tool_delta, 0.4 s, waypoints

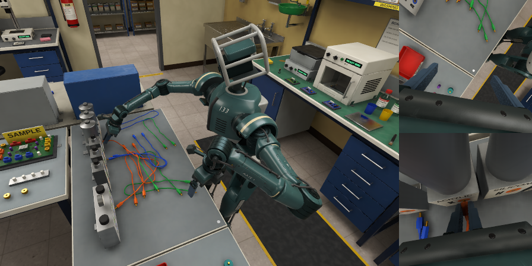R -522 893 1027, -51 83 -23, -42 -1 91, 12. L 34 647 524, -18 97 19, 71 0 70, 110. Base. Camera 940, 2 62 78, 100 -3 0

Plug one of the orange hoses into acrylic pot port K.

R518500511499500500488 L501497502500500500500
